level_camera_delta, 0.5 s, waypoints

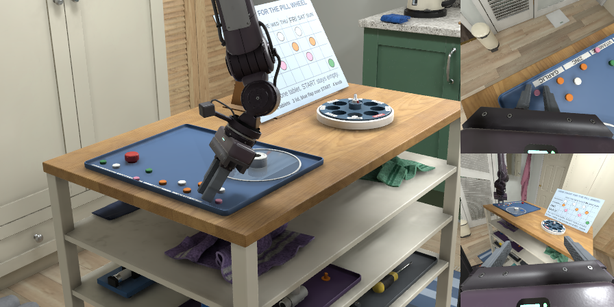R 691 380 1488, -96 23 16, 9 -28 96, 110. L -65 542 1223, -53 84 -14, -26 0 96, 24. Base. Camera 564, -1 36 93, 100 4 0

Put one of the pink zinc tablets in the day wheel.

R500500500500500500500 L500500500500500499486 B500500500
